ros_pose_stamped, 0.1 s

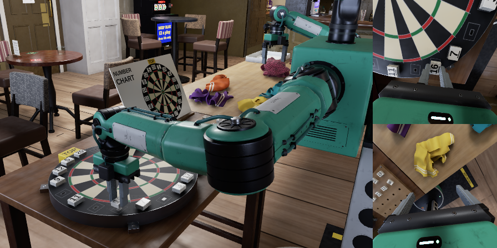R 393 -479 256, -1 0 -100, -48 -88 0, 110. L 451 546 52, 0 0 -100, -100 1 0, 25. Base. Camera -65 1085 545, 47 -80 -37, -86 -52 2
right_pose: {position: {x: 0.3927, y: -0.4790, z: 0.2558}, orientation: {x: -0.969, y: 0.247, z: 0.003, w: 0.000}}
right_gripper: {position: 0.1100}
left_pose: {position: {x: 0.4506, y: 0.5456, z: 0.0518}, orientation: {x: 0.705, y: -0.710, z: 0.001, w: 0.002}}
left_gripper: {position: 0.0251}
base: {forward: 0.0000, left: 0.0000, turn_left: 0.000}

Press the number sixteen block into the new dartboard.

right_pose: {position: {x: 0.3929, y: -0.4791, z: 0.2556}, orientation: {x: -0.969, y: 0.247, z: 0.003, w: 0.000}}
left_pose: {position: {x: 0.4510, y: 0.5460, z: 0.0459}, orientation: {x: 0.702, y: -0.712, z: 0.001, w: 0.002}}
left_gripper: {position: 0.0000}
base: {forward: 0.0001, left: 0.0001, turn_left: 0.000}
